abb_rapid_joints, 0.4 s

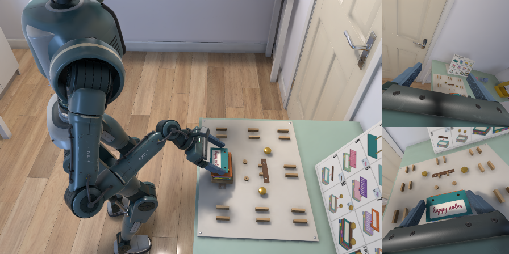R joints -24 35 -8 134 -13 -66 -125, 382 -322 67, 74 -27 -62, -35 -94 -2, 99. L joints 88 41 -33 122 76 -83 -128, 436 99 562, 72 -60 -36, -54 -80 26, 110. Torso joints 434. Base. Camera 105 -922 915, 19 66 -73, 95 -30 -1
T_ROB_R: MoveAbsJ [-24.3,34.8,-8.0,133.8,-12.6,-66.0,-124.8], vmax, fine, tool0;
T_ROB_R: g_MoveTo 99.2;
T_ROB_L: MoveAbsJ [88.4,41.4,-33.1,121.7,75.7,-83.4,-128.0], vmax, fine, tool0;
T_ROB_L: g_MoveTo 110.0;
Set_torso [434.3];
Set_base [0.0,0.0,0.0];

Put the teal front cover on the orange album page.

T_ROB_R: MoveAbsJ [-21.9,35.1,-8.3,131.6,-11.3,-65.7,-125.2], vmax, fine, tool0;
T_ROB_R: g_MoveTo 95.4;
Set_base [-0.1,0.1,0.0];
